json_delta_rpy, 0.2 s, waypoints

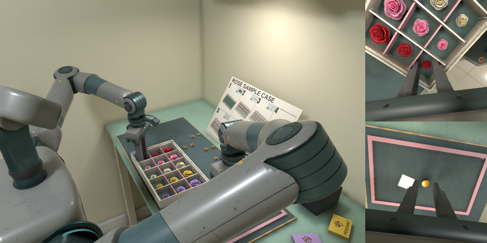R 543 -129 65, 0 0 -100, -99 13 -1, 34. L 447 296 33, 0 0 -100, -80 -60 0, 30. Base. Camera 76 -582 727, 48 73 -49, 82 -57 -5

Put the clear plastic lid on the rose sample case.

{"right": {"position": {"x": -0.3, "y": 1.1, "z": -2.3}, "rotation": {"roll": 0.4, "pitch": 0.0, "yaw": 0.0}}, "left": {"position": {"x": -0.5, "y": -0.8, "z": 21.9}, "rotation": {"roll": 0.1, "pitch": -0.1, "yaw": 0.0}}}
